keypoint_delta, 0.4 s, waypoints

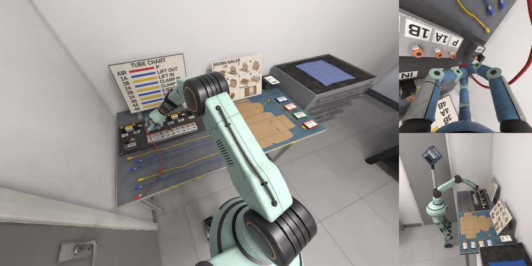R -300 610 485, -67 70 -25, -65 -71 -25, 0, tips 0 -3 140, 10 2 144, -10 2 144. Base. Head -20 53. Camera 709, 0 80 60, 100 0 0

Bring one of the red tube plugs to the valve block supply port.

R503512501518521507479479494t500517487i467484470m534485470
